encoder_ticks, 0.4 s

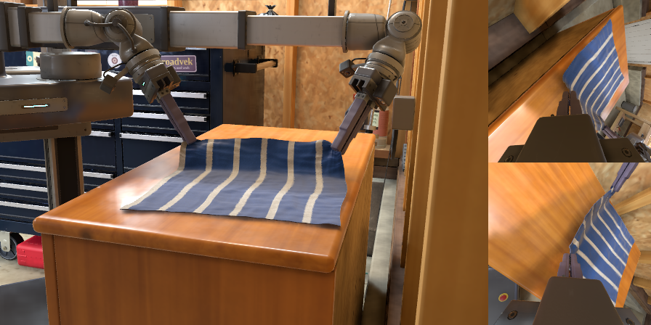R joints -59 14 45 -15 -57 -24, 396 308 791, 46 35 -81, 88 -13 45, 2. L joints 44 138 166 30 -111 -25, 572 519 792, 6 -59 -81, 21 -78 59, 2. Torso joints 495. Camera 1293 -58 989, -85 46 -24, 47 88 1
1376,14,45,1877,1395,1774,2,2547,138,166,2388,781,1768,2,495

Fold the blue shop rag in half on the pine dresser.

1380,12,43,1862,1405,1806,0,2545,138,166,2407,783,1805,5,496
